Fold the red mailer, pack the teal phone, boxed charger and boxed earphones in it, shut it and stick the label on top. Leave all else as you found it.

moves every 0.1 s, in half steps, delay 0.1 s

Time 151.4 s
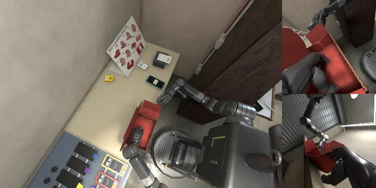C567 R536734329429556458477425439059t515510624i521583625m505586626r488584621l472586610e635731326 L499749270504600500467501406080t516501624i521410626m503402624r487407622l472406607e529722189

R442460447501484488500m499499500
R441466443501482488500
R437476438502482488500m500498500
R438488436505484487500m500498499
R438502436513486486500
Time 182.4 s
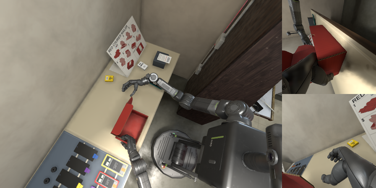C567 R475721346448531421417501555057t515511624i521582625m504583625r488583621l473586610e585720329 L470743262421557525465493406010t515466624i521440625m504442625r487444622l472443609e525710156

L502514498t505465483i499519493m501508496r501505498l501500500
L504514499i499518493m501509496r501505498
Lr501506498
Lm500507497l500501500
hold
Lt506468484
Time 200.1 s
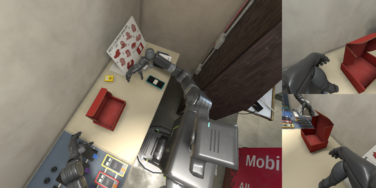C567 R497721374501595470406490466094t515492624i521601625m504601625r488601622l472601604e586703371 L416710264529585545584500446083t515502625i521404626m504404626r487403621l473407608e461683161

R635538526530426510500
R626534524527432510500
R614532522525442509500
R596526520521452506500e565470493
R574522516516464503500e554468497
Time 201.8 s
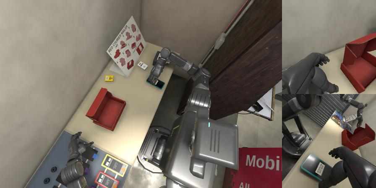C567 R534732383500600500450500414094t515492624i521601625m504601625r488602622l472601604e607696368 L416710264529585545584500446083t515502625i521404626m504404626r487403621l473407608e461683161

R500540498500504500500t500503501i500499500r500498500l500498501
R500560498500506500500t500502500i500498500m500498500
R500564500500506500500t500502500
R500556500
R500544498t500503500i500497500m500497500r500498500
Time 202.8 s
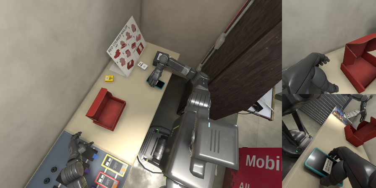C567 R534748383500600500446500416079t515502625i521595626m504596625r488595622l472595607e607702364 L416710264529585545584500446083t515502625i521404626m504404626r487403621l473407608e461683161

Rt500502500i500496500m500495500r500496500l500497501
Ri500496500m500495500r500496500
Rt500506500m500498500
Rt500513500i500494500m500498500r500495500l500497501
Rt501520499i500491500m500496500
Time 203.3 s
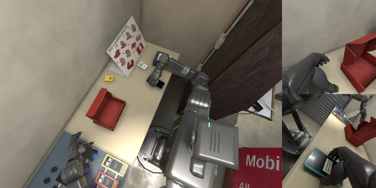C567 R534748383500600500446500416071t515505625i521591625m504592625r488591622l473591608e607702364 L416710264529585545584500446083t515502625i521404626m504404626r487403621l473407608e461683161

Rt501520499i500489500m500495500r500497500
Rt500521498i499487500m500493500r500497500l500498500
Rl500498500
hold
Ri500487500
hold
R498484500500502500500
R498456500500504500500
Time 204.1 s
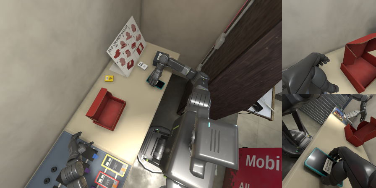C567 R534748383500600500446500416069t516506624i521590625m504591625r487591622l473587609e607702364 L416710264529585545584500446083t515502625i521404626m504404626r487403621l473407608e461683161

R500430498500506500500t499519499i500488500m500495500
R500416498500510500500
R491424492500516500500i500489500
R475442484500522500500
R448460467500532500500
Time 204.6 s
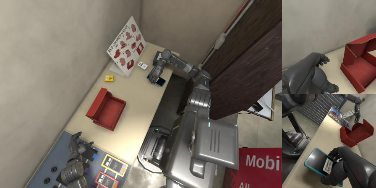C567 R533734383500600500441500420069t515506624i521590625m504591625r487591622l473587609e608699365 L416710265529585545584500446083t515502625i521404626m504404626r487403621l473407608e461683161

R415468447500544498500
R385472425500554500500
R364474410500560500500
R350476395500564502500e415524517
R346480386500568502500e380544508
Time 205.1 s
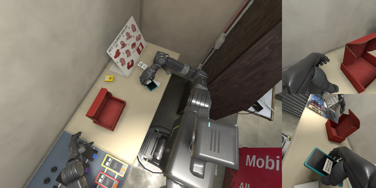C567 R513727370501600500416501446069t515506624i521590625m504591625r487591622l473587609e602700368 L416710265529585545584500446083t515502625i521404626m504404626r487403621l473407608e461683161

R353484381500566502500e356564486
R366486380502562502500e339568466
R384486380501556504500e344562447
R405492380501552504500e355554433
R417496380500550502500e361546420
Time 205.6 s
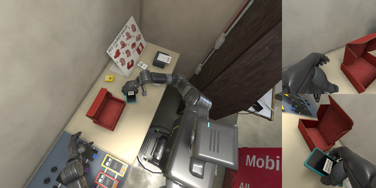C567 R477724340501600500400501499069t515506624i521590625m504591625r487591622l473587609e562715361 L416710264529585545584500446083t515502625i521404626m504404626r487403621l473407608e461683161

R423498380500548502500
R431498391502542502500t501520498i500488500
R442498406502536500500
R460498436500526500500
R480496467
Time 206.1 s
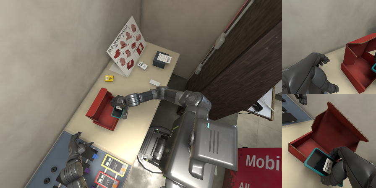C567 R460724314501600500406500534069t515506624i521590625m504591625r487591622l473587609e536720341 L416710264529585545584500446083t515502625i521404626m504404626r487403621l473407608e461683161

Rt500518499i499489500
Rt500517499i499490500
Rt500516499
Rt500515499i500491500m500496499
R502498500t499515500
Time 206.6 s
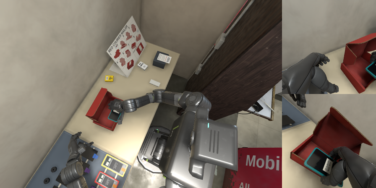C567 R459724312500600500407500537069t515506624i521590625m504591625r487591622l473587609e535720340 L416710264529585545584500446083t515502625i521404626m504404626r487403621l473407608e461683161

hold
R504500503
Rt500518499
Rt501521499i500489501m500495500
Rt501522498i500488500
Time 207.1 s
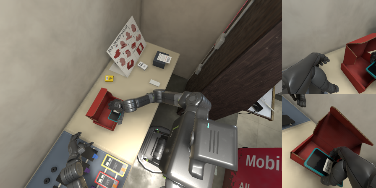C567 R459724312500600500407500537069t515506624i521590625m504590625r487591622l473587609e535720340 L416710264529585545584500446083t515502625i521404626m504404626r487403621l473407608e461683161

hold
R498496500r500496500
R476500499
R450506496
R437516497e465474501
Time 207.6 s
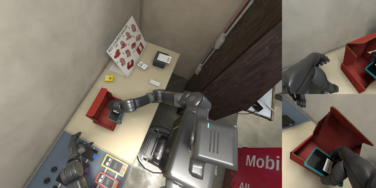C567 R457724312500600500407500537069t515506624i521590625m504591625r487591622l473587609e534720339 L416710264529585545584500446083t515502625i521404626m504404626r487403621l473407608e461683161

R441526500502502500500t500520499e472474508
R460548504e494492507
R481570504e517514497
R497582504e532526494
R502578502500500502500e533530487
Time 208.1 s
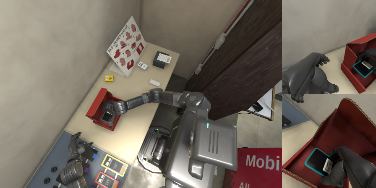C567 R445736312501600500407501538069t515506625i521589625m504590625r487590622l473587609e532719339 L416710264529585545584500446083t515502625i521404626m504404626r487403621l473407608e461683161

R502564500t500522498e528526483
R502546500
R502526500
R502516500t500516499i500491500m500496499r501497500
R504508501t500505500i500497500m500499500r500499500
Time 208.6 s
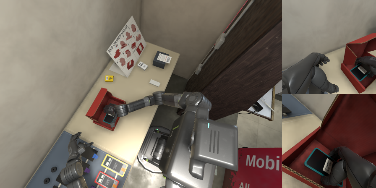C567 R445749312500600500407500538069t515506624i521589625m504590625r487590622l473587609e536723336 L416710264529585545584500446083t515502625i521404626m504404626r487403621l473407608e461683161

Rt500499500i500501500m500501500r500501500
Rt500499500i500501500m500502500l500502500
Rt500499500i500502500m500502500r500502500l501500500
Rt500498500i500502500m500503500r500503500l500502500
Rt500497500i500503500m500503500l501500500
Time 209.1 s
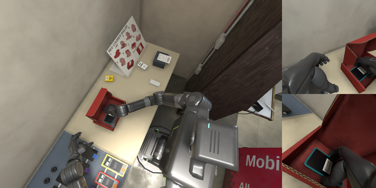C567 R445749312500600500407500538073t515504624i521591625m504592625r487592621l473589609e536723336 L416710264529585545584500446083t515502625i521404626m504404626r487403621l473407608e461683161

Ri500501500m500504501r500501500l500501500
Rt500497500l500502499
hold
Rt500497500i500502500m500506500r500502500l499504499
R502500500t500495500i500504500m500509500r500504500l500506498
Rt500496500m500510500l500505498
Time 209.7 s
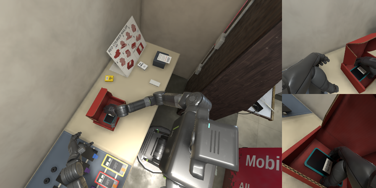C567 R445749312500600500407499538081t515499624i521594625m504595625r487595622l473593608e536723336 L416710264529585545584500446083t515502625i521404626m504404626r487403621l473407608e461683161

Rt500498500l500504498
hold
R504492501
R504478501m500501500
R502442502m500498500l499503499
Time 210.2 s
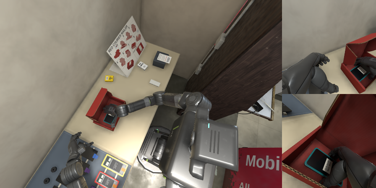C567 R445749312500600500407500538089t515496624i521597625m504603625r487598622l473595607e536723336 L416710264529585545584500446083t515502625i521404626m504404626r487403621l473407608e461683161

R504412501m500495500
R517394497m500495500
R538400496
R570416507m500498500
R599438527500494500500t500502500i500498500m500497500r500498500l500499501e539500547
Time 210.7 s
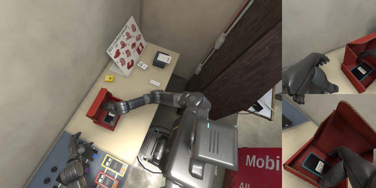C567 R449729311500600500407500538087t515496624i521597625m504598625r487598622l472598606e531719338 L416710264529585545584500446083t515502625i521404626m504404626r487403621l473407608e461683161

R605464563502478500500t500505501i500497501m500498501e578498578
R596482598504462499500t500502500i500499500m500498500
R590494625506446499500
R589496633506438501500
R587498633506440501500t500499500
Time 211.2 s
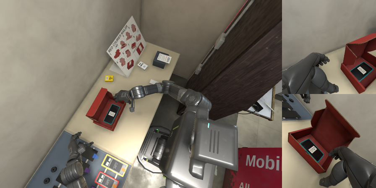C567 R473722334499600504400498506082t515499624i521595625m504595625r487596622l472597606e559714361 L416710264529585545584500446083t515502625i521404626m504404626r487403621l473407608e461683161

R581500629506446501500t500502500i500498500m500498500r500498500
R573506632504452501500t500506500i500497500l500498501e630428552
R567510639504452501500t500502500i500498500l500501500e609432535
R561514648504454501500l500498501e581442523
R556516651506454501500t500501500i500497500m500497500r500497500e550454517
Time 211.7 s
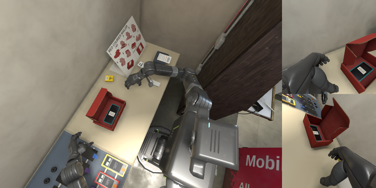C567 R490724367495600506406498465077t515502625i521593625m504593625r487594621l472596607e588698373 L416710264529585545584500446083t515502625i521404626m504404626r487403621l473407608e461683161

R552520652506454501500t500505500m500498500l500496502e518468514
R548522649506454501500t500501500m500498500l500498501e487480514
R543522646506456501500t500505500i500496500m500498500r500499500l500498501
R540522639506458501500t500499500i500499500m500499500
R533522625506462501500i500501500
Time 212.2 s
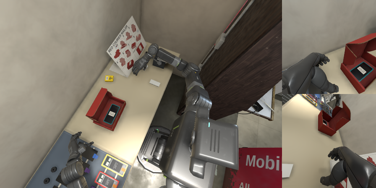C567 R501729400491599508422498437069t515505625i521589625m504590625r487591621l472593608e588693376 L416710265529585545584500446083t515502625i521404626m504404626r487403621l473407608e461683161

R530520612504466501500i500502500
R525516593504472499500
R521512574504478499500
R514506542
hold
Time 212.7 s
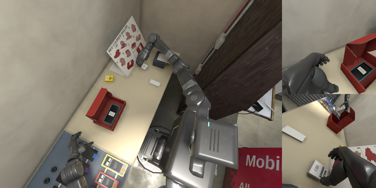C567 R507733424488599507440498420071t515504625i521590625m504590625r487591621l472592608e569688379 L416710265529585545584500446083t515502625i521404626m504404626r487403621l473407608e461683161

hold
R500498498
hold
hold
hold
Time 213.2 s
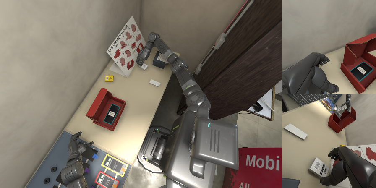C567 R507733425489599508440500420071t515504625i521590625m504590625r487591621l472592608e566686380 L416710265529585545584500446083t515502625i521404626m504404626r487403621l473407608e461683161

hold
hold
R501494494
hold
R501494496
hold
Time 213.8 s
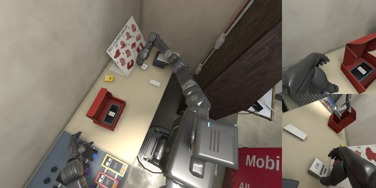C567 R507733424489599508440500420071t515504625i521590625m504590625r487591621l472592608e567687380 L416710265529585545584500446083t515502625i521404626m504404626r487403621l473407608e461683161

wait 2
R500518498
R500538498t500502500i500498500m500498500r500498500l500498501
R500558500500498500500t500503500i500497500m500499500
R500562502t500501500i500498500m500498500r500498500
R498556500m500499500
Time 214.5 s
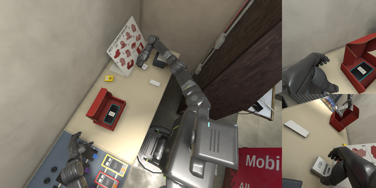C567 R507741424489599508441500420068t515506625i521588625m504589625r488589621l472590609e565688379 L416710265529585545584500446083t515502625i521404626m504404626r487403621l473407608e461683161

R500542498t500502500i500497500m500497500r500497500l500497500
R500524498t500504500i500495500m500495500r500495500l500495500
hold
R500500498t500501500i500499500m500499500r500497500
Rt500506500i500497500m500499500
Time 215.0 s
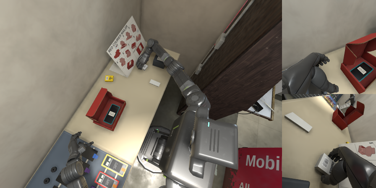C567 R506749425489599508441500419060t515509625i521583625m504584625r488584621l473585609e560690378 L416710265529585545584500446083t515502625i521404626m504404626r487403621l473407608e461683161

Rt500504500i500495500m500495500r500495500l500496500
Rt500504500i500496500m500495500
Rt500501500i500499500m500499500
Rt500506499i500497500m500499500
Rt500511499i500495500m500499500
Rt500512499i500494500m500497500r500496500l500496500
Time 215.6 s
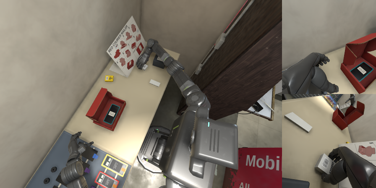C567 R506749425489599508441500419050t515515624i521579625m504580625r488580621l473581609e560690378 L416710265529585545584500446083t515502625i521404626m504404626r487403621l473407608e461683161

Rt500511499i500492500m500497500r500495500l500495500
Ri500491499m500496499r500498500l500495500
Rt500511499r500498500l500497500
hold
Ri500493499m500498500
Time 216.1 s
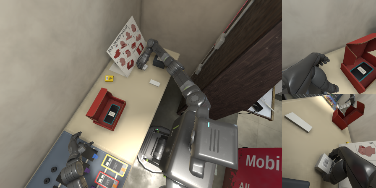C567 R506749425489599508441500419047t515516625i521578626m504578625r487578622l473576609e560690378 L416710265529585545584500446083t515502625i521404626m504404626r487403621l473407608e461683161

hold
hold
R500468498500502500500
R500438498500504500500
R502414498502506500500
R503414495500508500500
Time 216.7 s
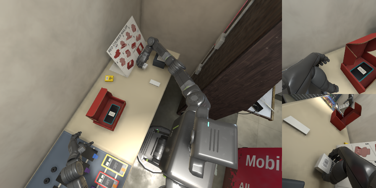C567 R506740425489599508439500421047t515516625i521578626m504579625r487578622l473575609e565689379 L416710265529585545584500446083t515502625i521404626m504404626r487403621l473407608e461683161

R499430484500510500500
R492452468500512500500
R484468437500518500500e569516494
R477472407500522502500
R469474375500526502500
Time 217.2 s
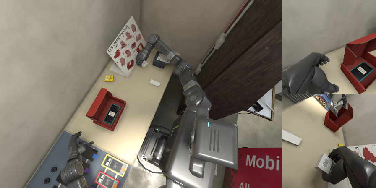C567 R504729415491599510430501429047t515516625i521578626m504579625r487578622l473575609e578690378 L416710265529585545584500446083t515502625i521404626m504404626r487403621l473407608e461683161

R461476353500528502500
R453478335500532500500
R446482319498534500500
R441484312498534502500
R435486311498534502500
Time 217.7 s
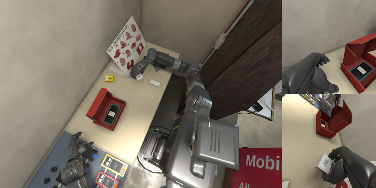C567 R493725376494599513414501449047t515516625i521578626m504579625r487578622l473575609e589695375 L416710264529585545584500446083t515502625i521404626m504404626r487403621l473407608e461683161

R432488318500532502500e423562476
R431488330500532502500e393574463
R432492345498530502500
R429494360498526502500
R427498368500524502500
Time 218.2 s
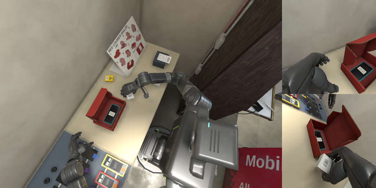C567 R476723337497599513404500472047t515516625i521578626m504579625r487578622l473575609e564710366 L416710264529585545584500446083t515502625i521404626m504404626r487403621l473407608e461683161

R424500367500524502500
R423500369500524500500
R427498379500524500500
R438498395500520500500
R452500416500516502500
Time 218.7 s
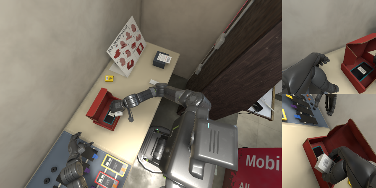C567 R458724307499599514400501491047t515516625i521578626m504579625r487578622l473575609e535716346 L416710264529585545584500446083t515502625i521404626m504404626r487403621l473407608e461683161

R472500449t501512498
hold
hold
hold
hold
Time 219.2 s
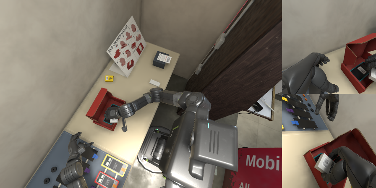C567 R454724301499599514400500495047t516516624i521578626m504579625r487578622l473575609e530716340 L416710264529585545584500446083t515502625i521404626m504404626r487403621l473407608e461683161

hold
hold
R504498503
R503500505
hold
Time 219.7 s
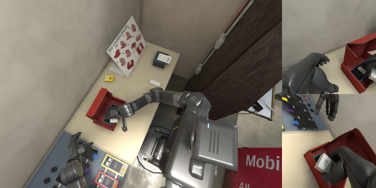C567 R454724301499599514400500495047t516516624i521578626m504579625r487578622l473575609e530716340 L416710264529585545584500446083t515502625i521404626m504404626r487403621l473407608e461683161

hold
hold
R478500497
R454506496e471482494
R439514497e465472501
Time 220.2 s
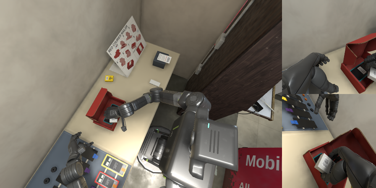C567 R452725301499599514400500495047t516516624i521578626m504579625r487578622l473575609e530716340 L416710264529585545584500446083t515502625i521404626m504404626r487403621l473407608e461683161

R445522501e473476501
R463542502e493496496
R481560504
R495574505
R499568504
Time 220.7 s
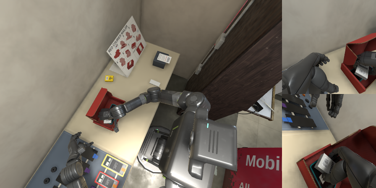C567 R441736301499599514400500495047t516516624i521578626m504579625r487578622l473575609e527715339 L416710264529585545584500446083t515502625i521404626m504404626r487403621l473407608e461683161

R502554500
R502538500
R502522500
R502512500t500509499i499494499
R504506501t500503500i500498500m500499500r500499500
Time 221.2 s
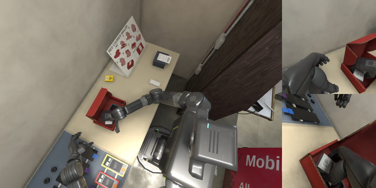C567 R441745301499599514400500495047t516516624i521578626m504579625r487578622l473575609e530718338 L416710264529585545584500446083t515502625i521404626m504404626r487403621l473407608e461683161

Rt500499500i500501500m500501500r500501500l500501500
Rt500499500m500502500r500502500l500502500
Rt500498500i500502500m500502500r500503500l500503500
R502498500t500498500i500502500m500503500r500503500l500503500
Rt500498500i500503500m500502500
Rt500498500i500502500m500501500l500504500
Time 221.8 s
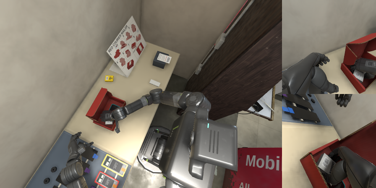C567 R441746301499599514400500495053t516513625i521581626m504582625r487581622l473578609e530718338 L416710264529585545584500446083t515502625i521404626m504404626r487403621l473407608e461683161

Rt500497500i500502500m500501500r500502500l500506500
Rt500497500i500502500m500502500r500503500l501504500
Rl500503500
Rl500502500
R502496500l499502500
R502490500l500502500
R504478501t499498500i500502500m500503500r500502500l500501501
R504446503
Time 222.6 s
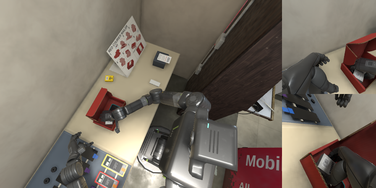C567 R441745301499599514400500495060t516509625i521584626m504584625r487585622l473587609e530718338 L416710264529585545584500446083t515502625i521404626m504404626r487403621l473407608e461683161

R508416502i500502500m500502500l500502500
R531398496t500499500
R564406495t500497500i500503500m500502500r500502500l500503499
R587430516i500502500
R593456546502500498500t500498500r500502500e546496553
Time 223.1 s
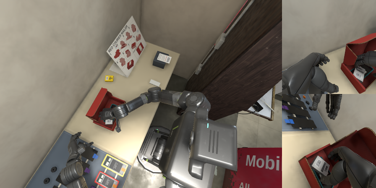C567 R448726301498599513400499495066t515506625i521587626m504587625r487587622l473590609e528714342 L416710264529585545584500446083t515502625i521404626m504404626r487403621l473407608e461683161

R590478586504502499500e572494574
R586490614504502499500t500497500i500503500m500503500r500503500l500503499
R585498632507502497500
R585498638509502498500
R578496633511502498500
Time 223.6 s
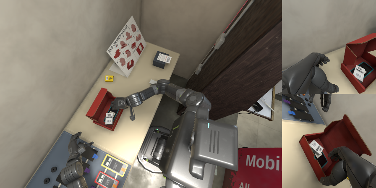C567 R467722320499599516400499496072t515503625i521590626m504590625r487591622l473592608e545713357 L416710264529585545584500446083t515502625i521404626m504404626r487403621l473407608e461683161

R564496622510502500500t500497500i500503500m500503500r500503500l500503499
R534494620508502500500
R504494626510504500500
R469494639510504500500
R441494643513504499500t500497500i500503500m500503500r500503500l499502499
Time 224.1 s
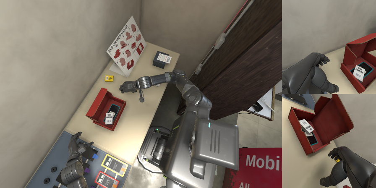C567 R479721351499597524400500497078t515500625i521593626m504593625r487594622l473595607e569703371 L416710264529585545584500446083t515502625i521404626m504404626r487403621l473407608e461683161

R419494634512504501500
R407498611514504501500t500497500i500503500m500503500r500504500l500503499
R396510587516504501500t500497500i500503500m500504500r500504500l500504498
R388522564518504502500m500503500
R380540546518504502500
